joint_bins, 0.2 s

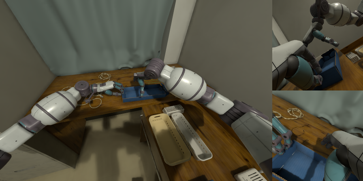R joints 85 42 -53 113 44 -79 53, 762 -108 184, 3 14 -99, 99 10 4, 119, tips 21 -32 141, 30 148 141, 6 148 143. L joints 79 42 -56 90 133 -45 -74, 759 29 150, 11 -67 -73, -11 73 -68, 6, tips 22 -48 152, 29 -72 154, 6 -76 154. Torso joints 410. Base. Head -9 40. Camera 228 -12 611, 76 -11 -64, -15 -99 0

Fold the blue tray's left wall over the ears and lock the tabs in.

115 133 137 131 130 158 127 255 128 128 128 128 128 128 128 128 128 128 128 128 128 128 128 128 12 128 128 128 128 128 128 128 128 128 128 128 128 128 128 128
